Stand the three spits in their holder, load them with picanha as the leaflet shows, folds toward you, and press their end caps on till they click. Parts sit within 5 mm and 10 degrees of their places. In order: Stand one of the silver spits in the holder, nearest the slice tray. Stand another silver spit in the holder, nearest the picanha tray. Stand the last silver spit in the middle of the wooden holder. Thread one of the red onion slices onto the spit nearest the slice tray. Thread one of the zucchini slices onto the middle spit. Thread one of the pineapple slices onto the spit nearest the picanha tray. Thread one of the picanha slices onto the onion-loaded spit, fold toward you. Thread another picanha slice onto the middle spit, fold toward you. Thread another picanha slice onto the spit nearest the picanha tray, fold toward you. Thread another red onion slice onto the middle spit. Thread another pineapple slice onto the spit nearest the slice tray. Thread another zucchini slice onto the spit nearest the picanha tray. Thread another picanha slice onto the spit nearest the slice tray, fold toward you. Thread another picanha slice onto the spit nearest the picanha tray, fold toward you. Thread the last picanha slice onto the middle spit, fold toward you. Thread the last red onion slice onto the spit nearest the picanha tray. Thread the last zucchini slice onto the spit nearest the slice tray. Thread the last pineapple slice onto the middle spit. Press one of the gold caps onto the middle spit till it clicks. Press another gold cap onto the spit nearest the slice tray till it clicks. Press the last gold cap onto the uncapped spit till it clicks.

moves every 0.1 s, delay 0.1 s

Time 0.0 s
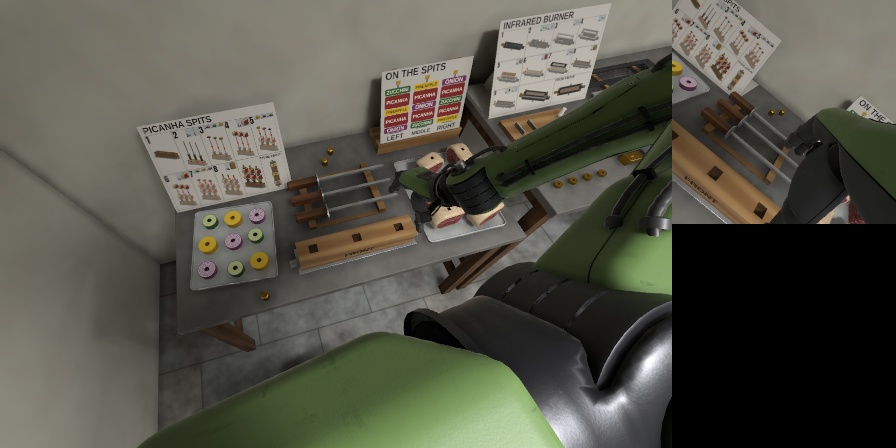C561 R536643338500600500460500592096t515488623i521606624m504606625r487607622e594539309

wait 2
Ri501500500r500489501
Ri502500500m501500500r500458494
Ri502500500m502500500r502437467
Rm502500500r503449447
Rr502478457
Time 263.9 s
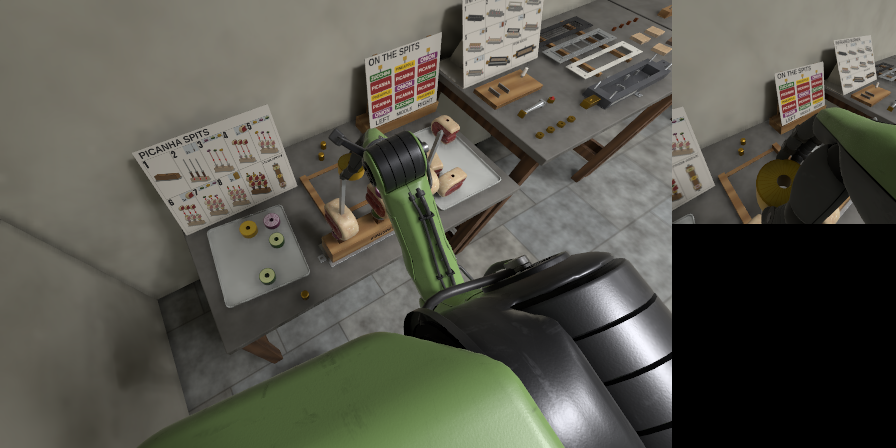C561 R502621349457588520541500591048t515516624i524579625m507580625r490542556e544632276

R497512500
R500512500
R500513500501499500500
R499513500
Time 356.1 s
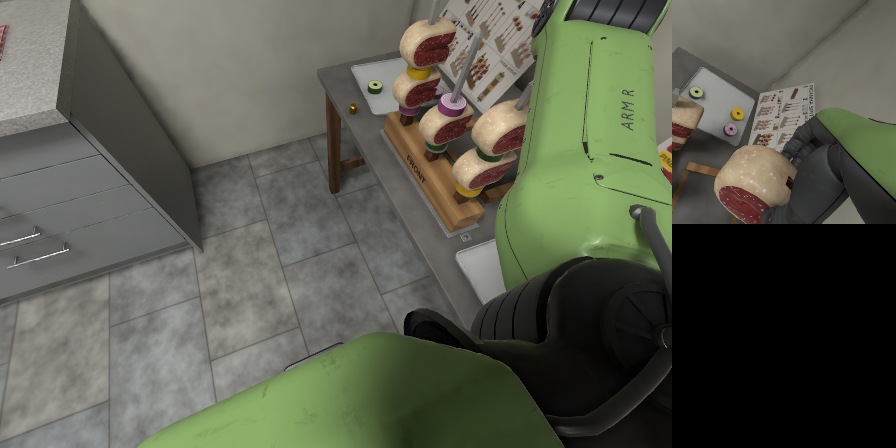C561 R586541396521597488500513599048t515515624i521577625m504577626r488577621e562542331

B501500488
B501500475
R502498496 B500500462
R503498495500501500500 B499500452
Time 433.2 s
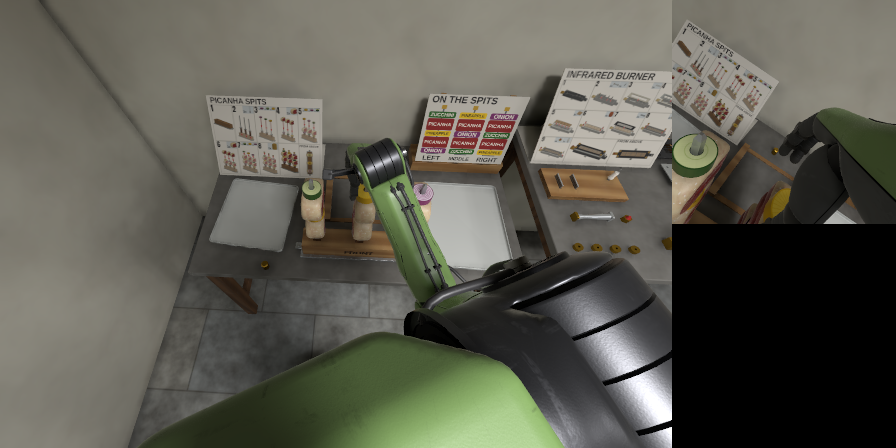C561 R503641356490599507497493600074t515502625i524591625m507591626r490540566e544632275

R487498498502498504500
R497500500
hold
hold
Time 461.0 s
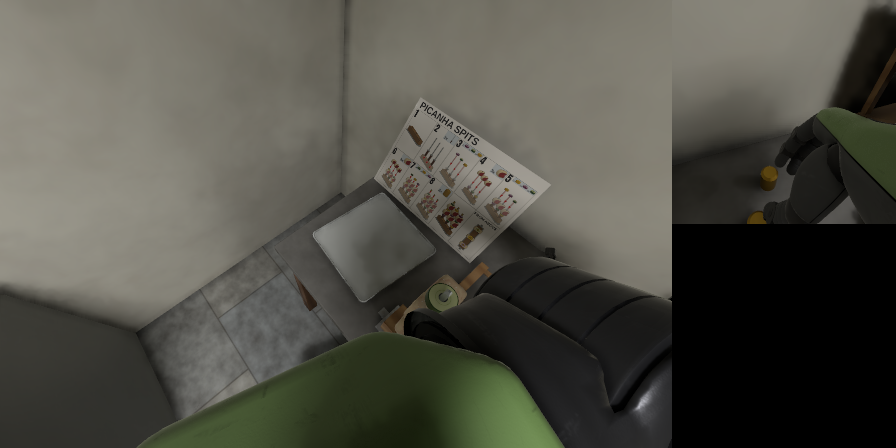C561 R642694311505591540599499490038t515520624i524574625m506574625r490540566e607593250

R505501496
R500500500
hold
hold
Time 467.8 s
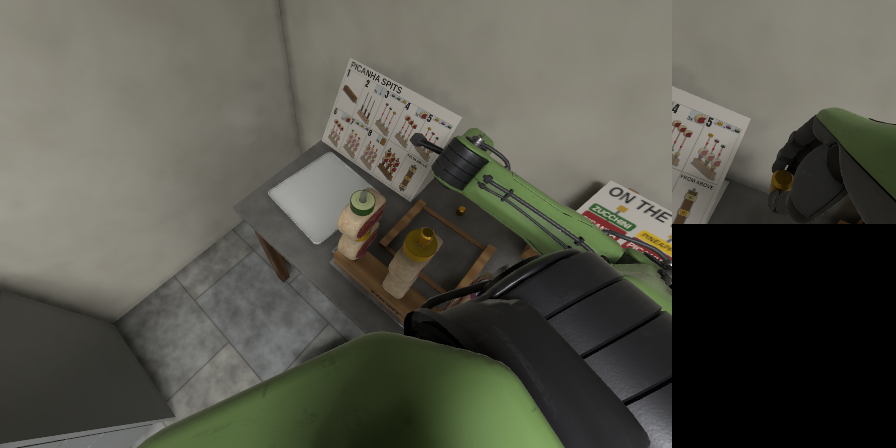C561 R563630362505594535571472565017t515532624i524563625m507564625r490543556e596601277

B433501477
B437501479
Rt501507498i499496499m500496499 B441501478
Rt500506498i500497499m500497499 B447501479
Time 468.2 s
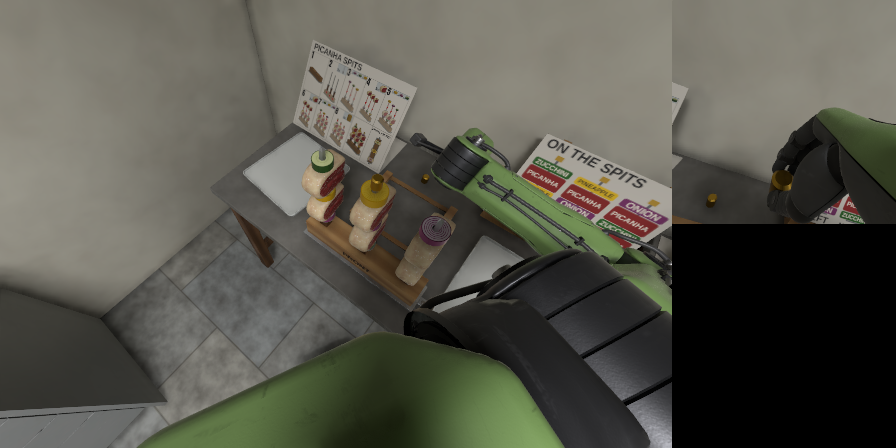C561 R563630362505594535571472565017t516532624i524563625m506563625r490543556e596601278

B453501483
R498500501 B460501486
Rt500508498i499496499 B468501489
Rt500506499i499497500 B477500493
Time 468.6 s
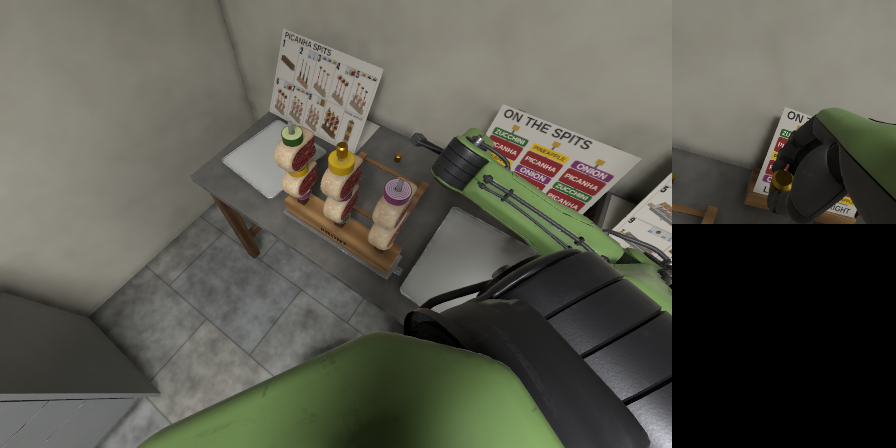C561 R563630362504594535571472565017t516531624i524563625m506564625r490543556e596601278

B486500497
Rt501507498
Rt501509498i500496499m500496499
Rt501510497i499495498
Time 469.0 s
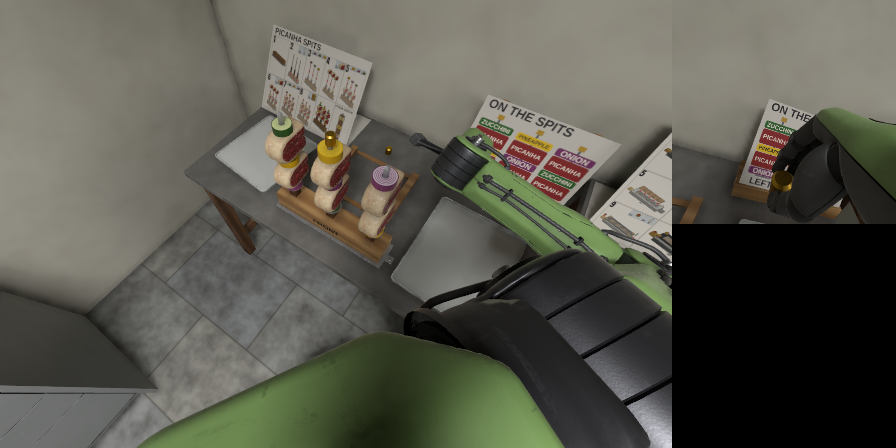C561 R563630362504594535571472565017t516531624i523563625m506564625r490543556e596601278

hold
Ri499494498m500495498
hold
hold
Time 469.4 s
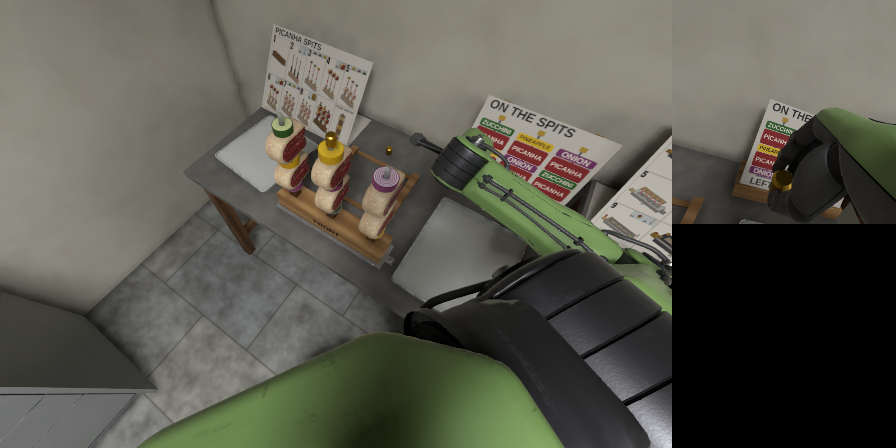C561 R563630362505594535571473565017t516532624i523563625m506564625r490543556e596601277

hold
R488498506500498503500
R475495511501497506500
R462492517501495509500
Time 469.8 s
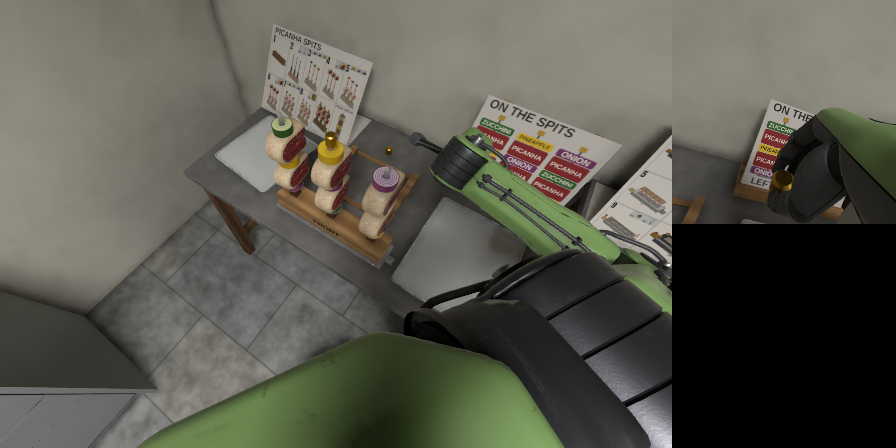C561 R561630363503594535571474565017t516532624i524563625m506563625r490543556e595603278

R452490521501493511500
R446488523501491511500
R444487523500491510500
R444485521499490509500
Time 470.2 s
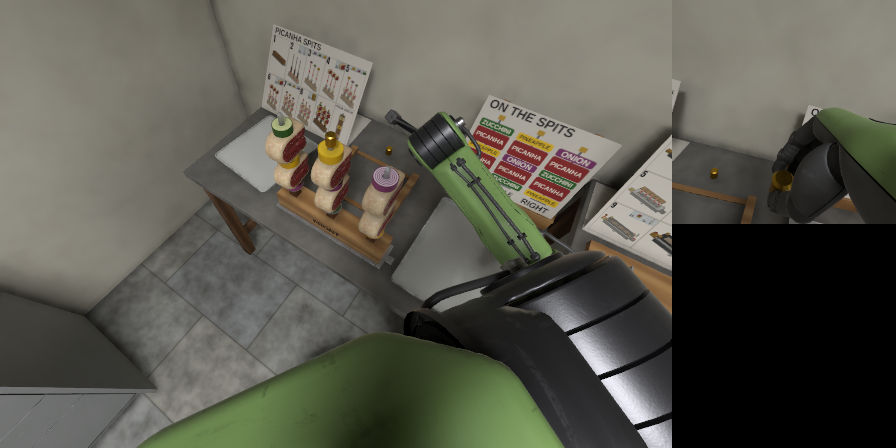C561 R541625371485592535567484572017t516532624i524563625m506563625r490543556e576616284

R443484519498489508500t500510498
R443484517498488506500
R442483516498487505500
R442482514497485504500
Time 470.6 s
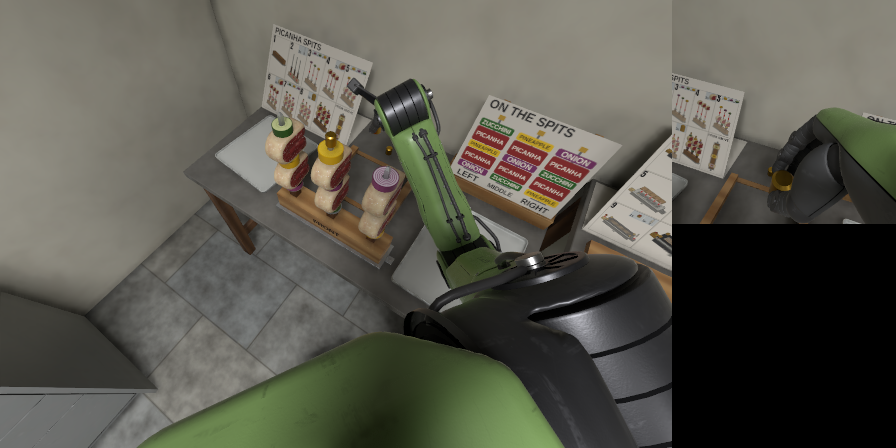C561 R516619379469591528556493583017t515532624i524563625m506563625r490543556e550622295

R442480512497485502500
R442479510498484502500
R444479508499484501500
R452481505499485500500
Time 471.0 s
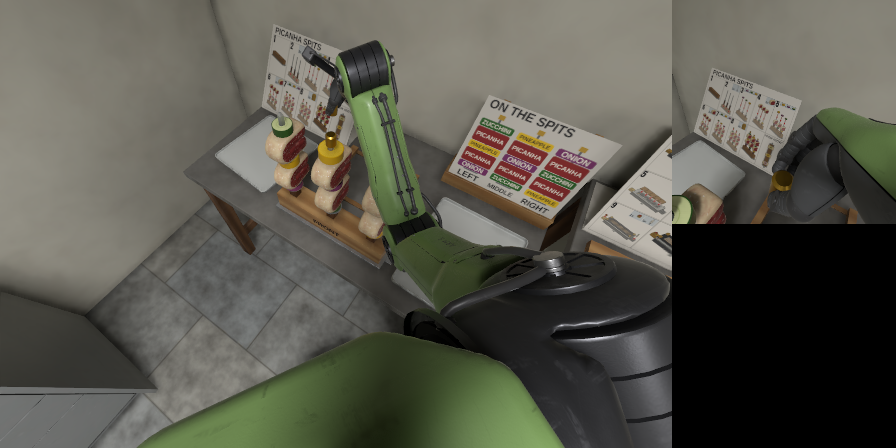C561 R490610384460590516536499593017t515532624i524563625m506563625r490543556e527617304

R464485502499489499500
R481492501500494500500
R494497500
hold
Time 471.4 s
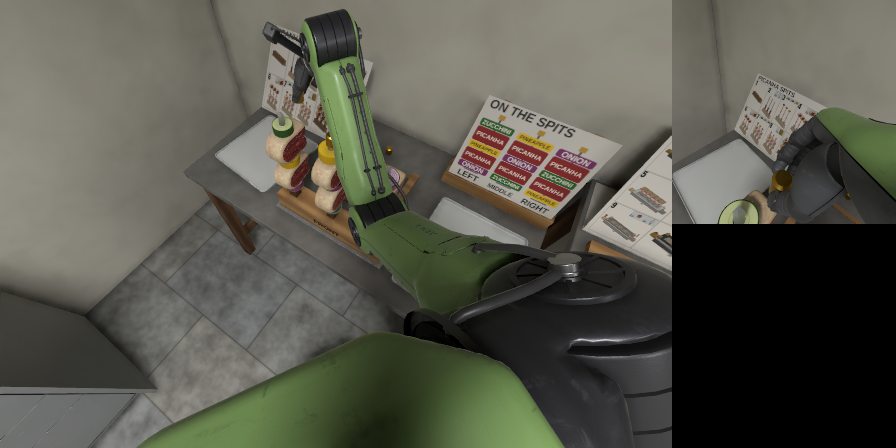C561 R475604386459591508519500598017t515532624i524563625m506563625r490543556e514611309

hold
hold
hold
R489501497502494499500
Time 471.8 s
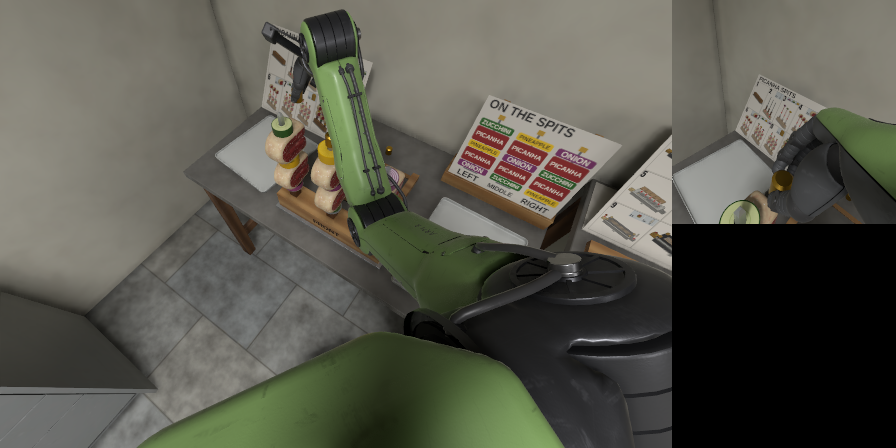C561 R474604386458591508519500598017t515532624i524563625m506563625r490543556e514611308

R479502493503489498500
R476503492504488497500
R478503493504490498500
R486506496503493499500
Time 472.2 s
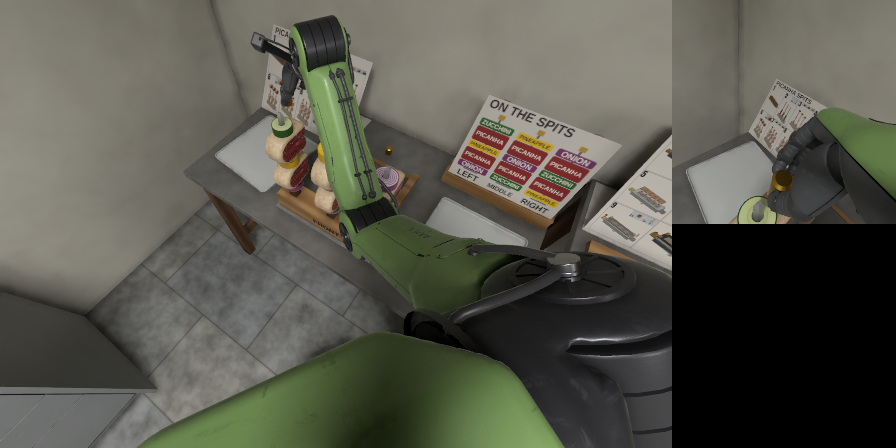C561 R468605384460591507507496600017t515532624i524563625m506563625r490543556e510612306

R494509498
R499511499
R500511499
R499512499
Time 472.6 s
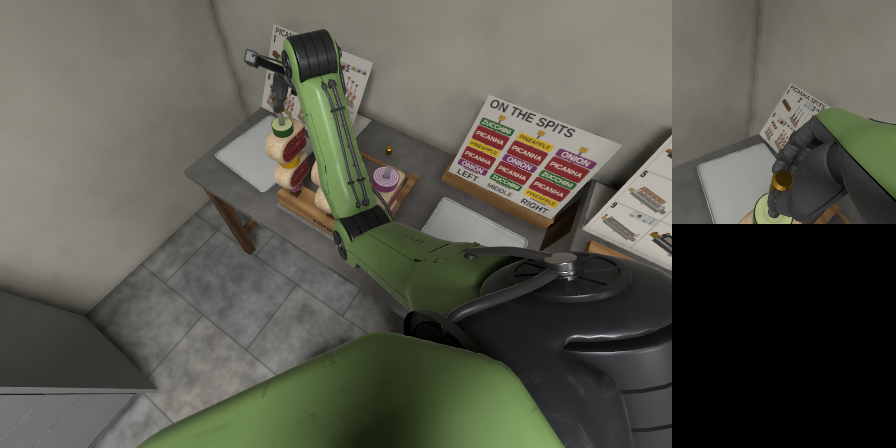C561 R464609382461592507501493600017t515532624i524563625m506563625r490543556e508613303

R499512500
R500512500
R501511500
R500507500
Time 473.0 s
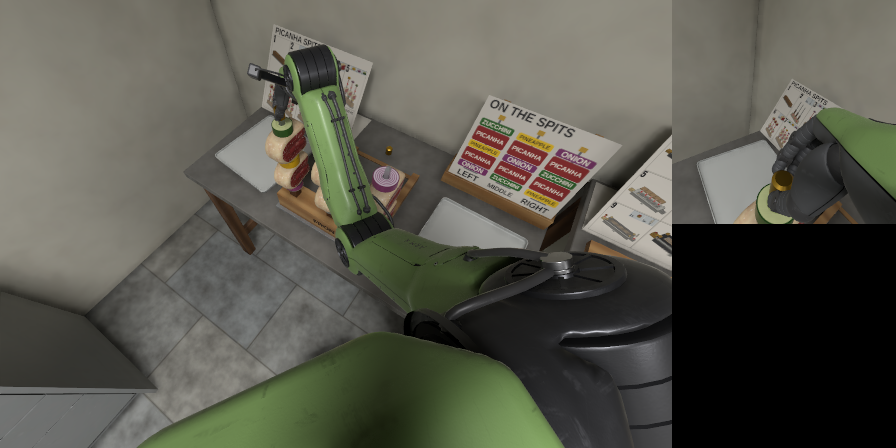C561 R464614382461592507501493600017t515532624i524563625m506563625r490543556e509616301

R500505500
R500502501
R500499501
hold
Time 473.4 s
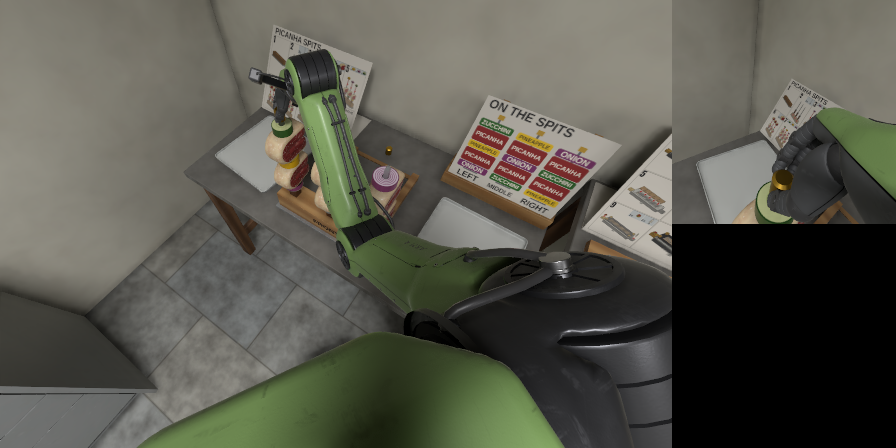C561 R464614383460592507501492600016t516532624i524562625m506563625r490543556e509616301

hold
Rt499507498i500497499m500497499
hold
Rt500505498i500498499m500498499
Rt500502500i500499500m500499500
R500499500t500499500i500501500m500501500
Rt500498500i500502500m500502500
Rt500497500i499503500m500503500
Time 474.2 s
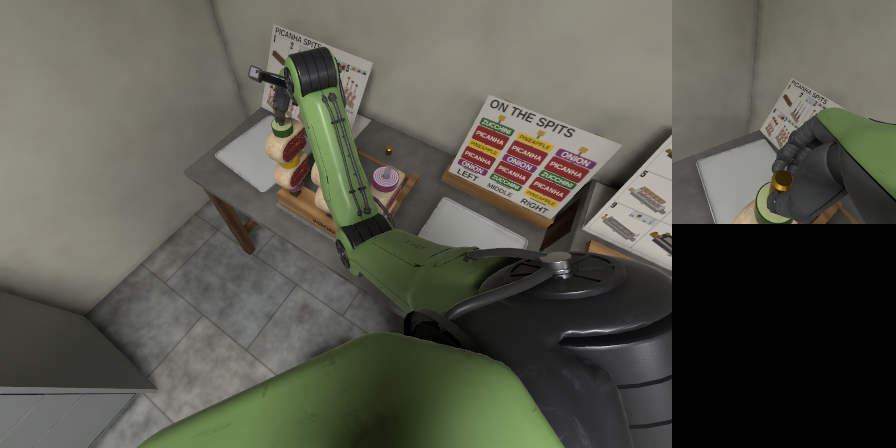C561 R464614382461592507501493600019t515530625i524564625m506565625r490543556e509616301

Rt500496500i500504500m500504500
Rt500490500i500509500m500509500r500498504
Rm500507500r500497506
Rt500494500r500497507
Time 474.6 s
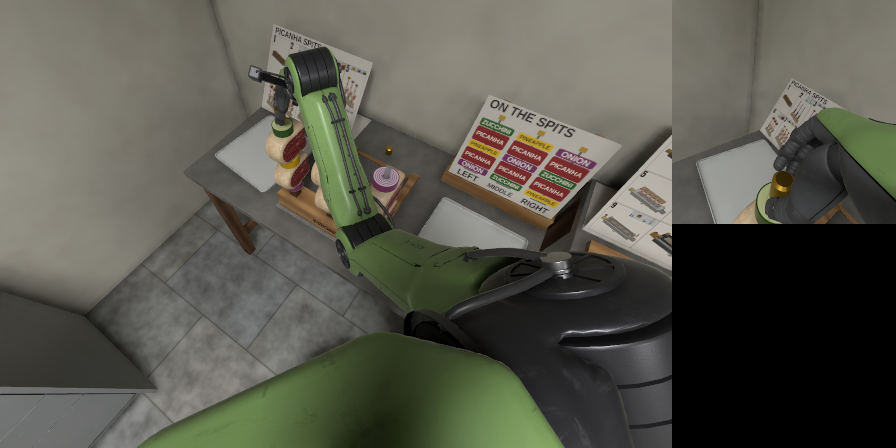C561 R464614382461592507501493600033t515523625i524571625m507571625r490542558e509616301

Rr500499505
Rr500500504
hold
R501498500
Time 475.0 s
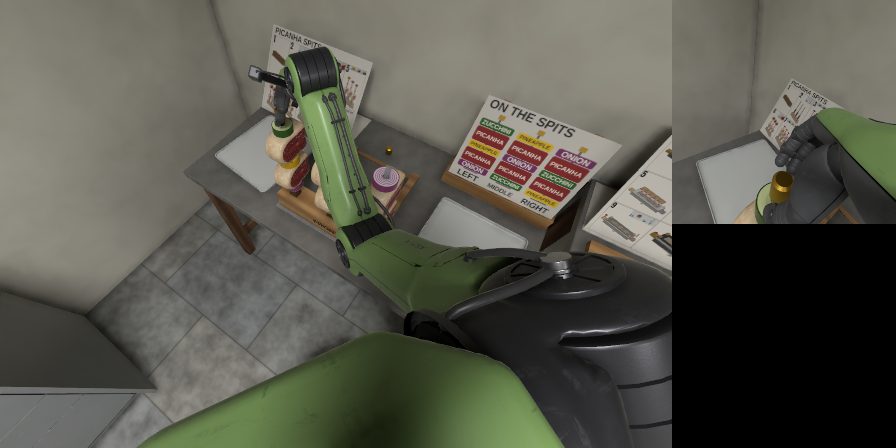C561 R464614382461592507501493600040t515519624i524574625m507574625r490540565e509616301

R506488499500501500500
R513479499500503500500
R524484500500506500500
R535495503501509499500
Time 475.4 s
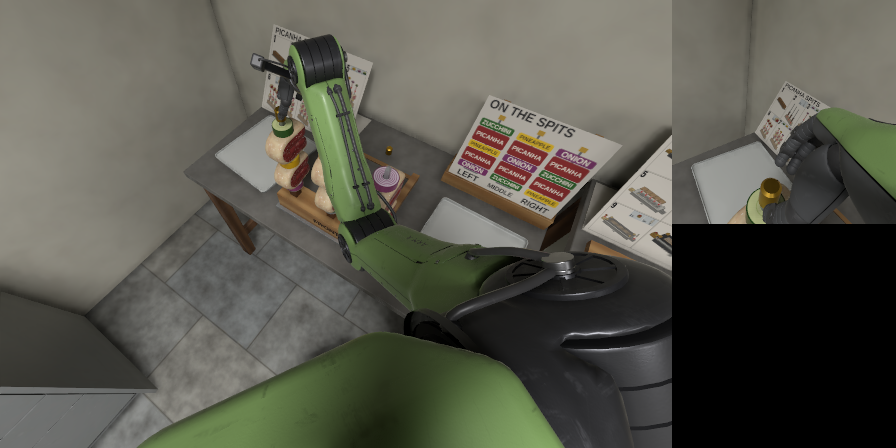C561 R468608382461592509504493600040t515519625i524574625m507574625r490540566e510615303

R546510505502512499500
R555522506504514499500
R559525505505515499500
R561522502506514498500
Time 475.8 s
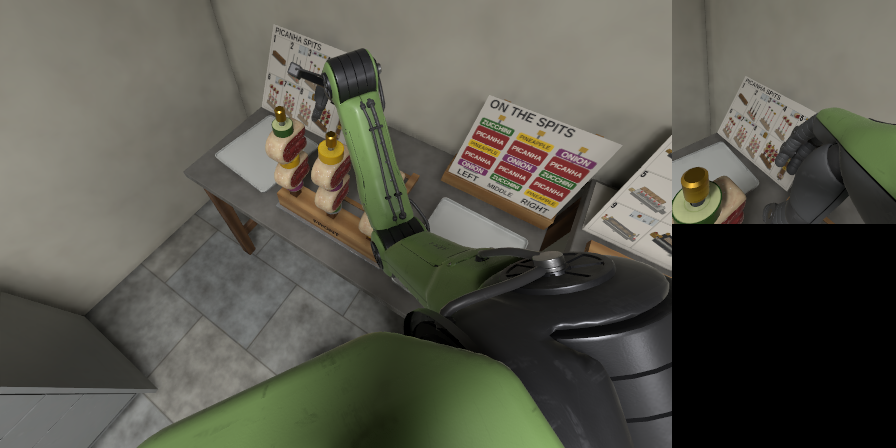C561 R489614385465592520523488597040t515519625i524574625m507574625r490540566e524619301

R562518498507513497500
R562515494508512497500
R562510489510509497500
R561505484511506496500
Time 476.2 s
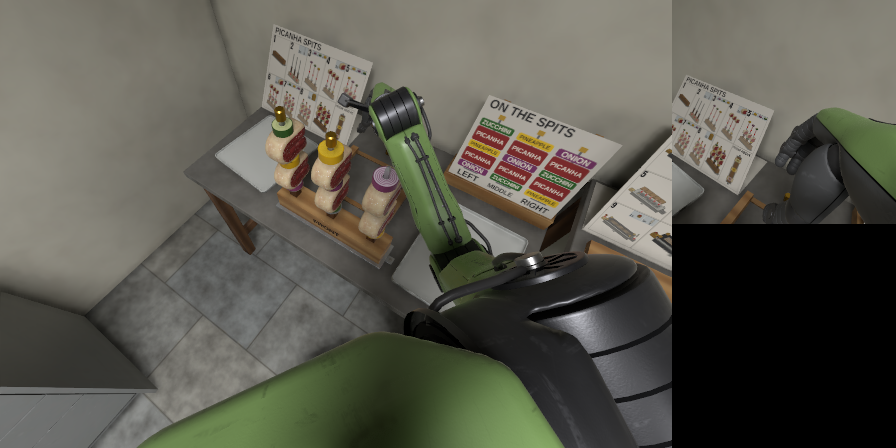C561 R516621384473589536540477589040t515519625i524574625m507574625r490540566e550623293

R551500478511501496500
R538495474510496497500
R522494473507493498500
R507496474503491499500
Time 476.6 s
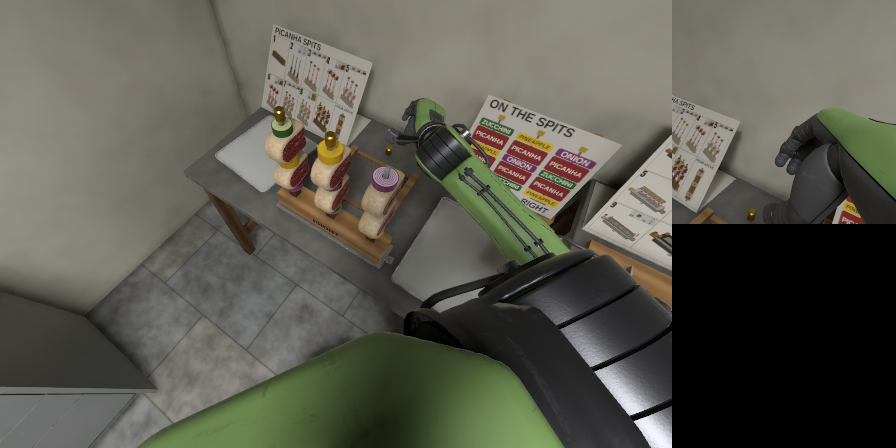C561 R536620375477584550538461584040t515519625i524574625m507574625r490540566e585612280

R499499482501493500500
hold
hold
R500501500500500500500
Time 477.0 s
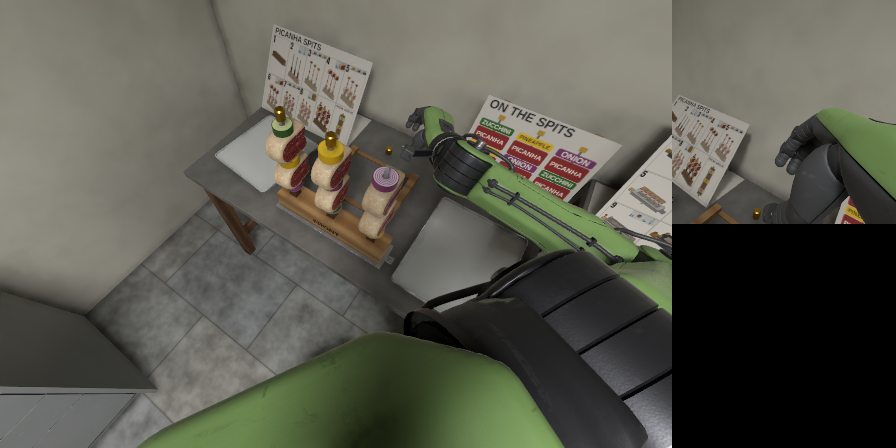C561 R536620369473583549531459586040t515519625i524574625m507574625r490540566e599598277

hold
hold
hold
B501500500
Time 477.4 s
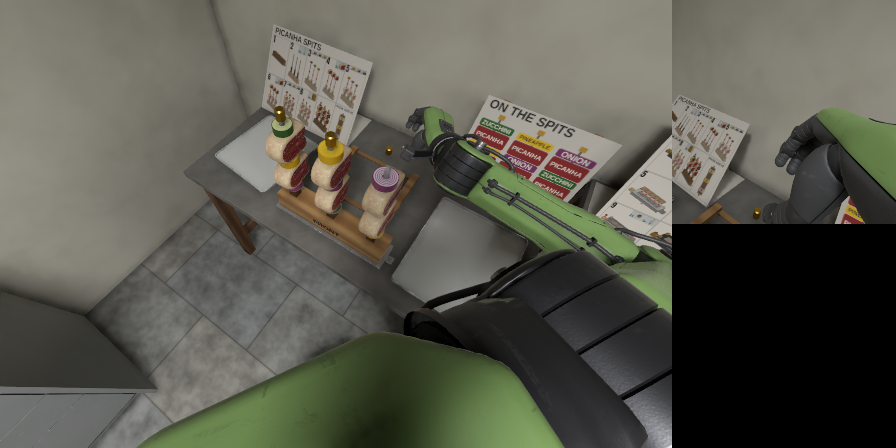C561 R536620369473583549531459586040t515519625i524574625m507574625r490540566e599598277

B507500502
B516500504
B526500508
B536500511
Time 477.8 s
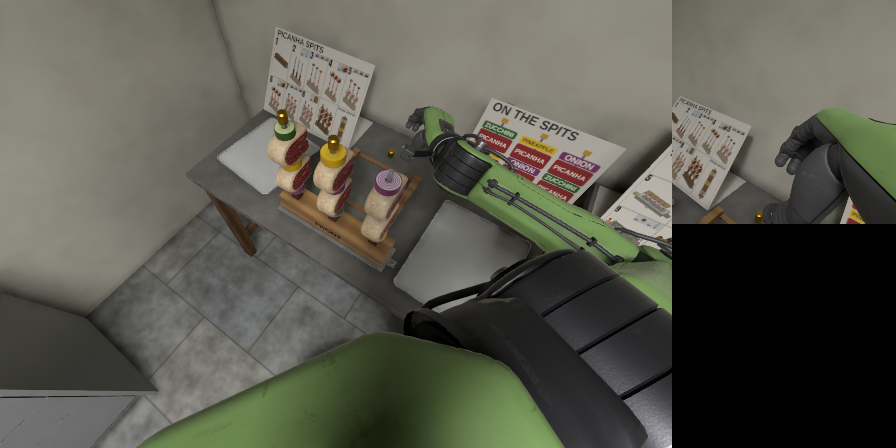C560 R536619369473583549531459586040t515519625i524574625m507574625r490540566e600598276

B544501514
B551501515
B557501515
B563501516
